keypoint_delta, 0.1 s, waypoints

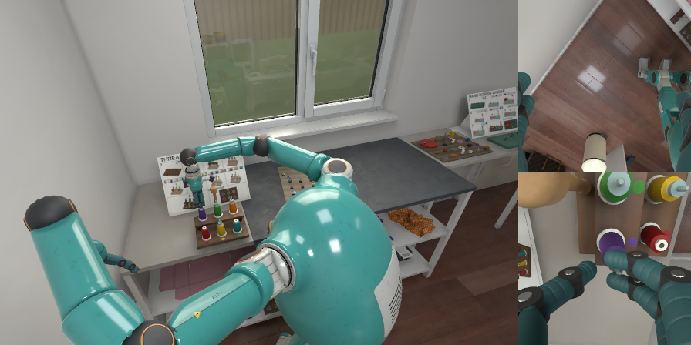R -302 733 874, -1 100 0, 34 1 -94, 7, tips 0 -16 145, 12 8 143, -12 9 144. L -384 534 341, 0 100 0, 60 0 80, 126, tips 0 75 145, 12 -74 147, -12 -74 147. Base. Camera 892, -3 56 83, 100 6 0

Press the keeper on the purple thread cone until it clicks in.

R501496497491499527511499474t500493501i500521504m500522503 L501499499 B500500500
